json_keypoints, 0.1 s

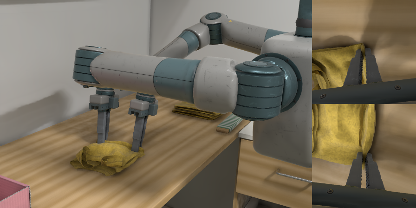R 559 34 822, 3 19 -98, 24 -95 -18, 9. L 685 68 819, -8 16 -98, 24 -96 -18, 8. Base. Camera -261 1043 1372, 57 -77 -29, -80 -60 4
{"right": {"points": [554.9, 11.5, 939.3, 555.2, 48.0, 824.1, 562.0, 20.6, 819.0]}, "left": {"points": [694.4, 48.5, 936.9, 688.5, 54.4, 816.3, 681.8, 81.4, 821.3]}, "base": [0.0, 0.0, 0.000]}

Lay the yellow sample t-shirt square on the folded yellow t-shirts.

{"right": {"points": [553.2, 13.6, 943.4, 554.1, 48.3, 827.8, 560.2, 23.0, 823.3]}, "left": {"points": [694.7, 50.6, 942.8, 688.8, 57.0, 822.4, 682.6, 82.4, 826.9]}, "base": [0.1, -0.1, 0.000]}
